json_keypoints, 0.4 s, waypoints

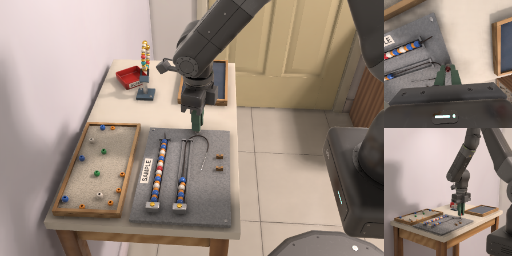R 482 -138 29, 0 0 -100, -24 -97 0, 13. Base. Camera 443 575 637, 6 -75 -66, -100 -7 0
{"arm": {"points": [482.0, -138.2, 148.9, 486.0, -122.5, 28.9, 478.3, -154.2, 28.9]}, "base": [0.0, 0.0, 0.000]}

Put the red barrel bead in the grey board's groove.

{"arm": {"points": [481.8, -137.8, 144.9, 487.2, -117.6, 24.8, 477.1, -159.0, 24.9]}, "base": [0.0, 0.4, 0.000]}
